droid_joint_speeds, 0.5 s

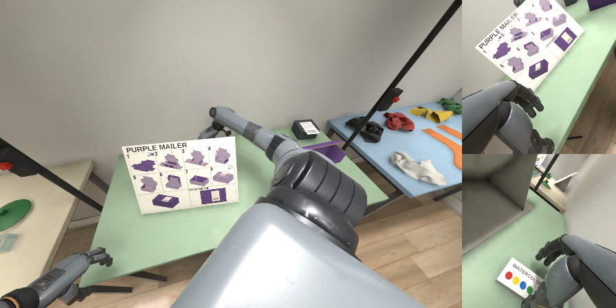R joints 21 52 -10 69 86 -68 -61, 580 -446 48, 1 3 -100, 65 76 3, 69, tips 17 7 125, 28 92 126, 6 93 125, -13 40 65. L joints -7 30 -14 136 48 -84 -25, 409 149 126, 0 0 -100, -47 88 0, 48, tips 17 -15 124, 26 -79 124, 6 -79 125, -13 -40 66. Torso joints 654. Base. Head -51 48. Camera 100 -61 667, 42 -52 -74, -77 -63 0

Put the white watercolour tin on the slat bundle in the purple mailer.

[0.02, -0.05, -0.02, -0.10, -0.01, 0.03, -0.07, 0.21, 0.000, 0.002, 0.001, -0.001, 0.000, 0.000, 0.000, -0.003, 0.000, 0.000, 0.000, 0.003, 0.00, 0.00, 0.00, 0.00, 0.00, 0.00, 0.00, 0.50, 0.000, 0.000, 0.000, 0.000, 0.000, 0.000, 0.000, 0.000, 0.000, 0.000, 0.000, 0.000, 0.000, 0.000, 0.000, 0.000, 0.00, 0.00]
